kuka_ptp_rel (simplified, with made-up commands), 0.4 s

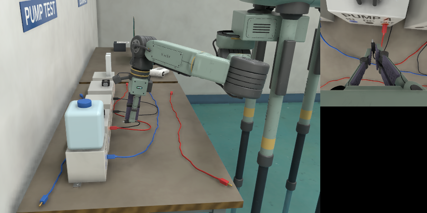R joints -89 96 80 135 86 87 -59, 577 124 90, 17 2 -99, 21 -98 1, 9. Torso joints 570. Base. Camera 458 1096 512, 2 -93 -36, -100 -3 2

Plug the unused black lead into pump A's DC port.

PTP_REL {A1 -1.69, A2 -1.84, A3 3.84, A4 0.18, A5 3.81, A6 -1.66, A7 4.55}
GRIP(0.0)
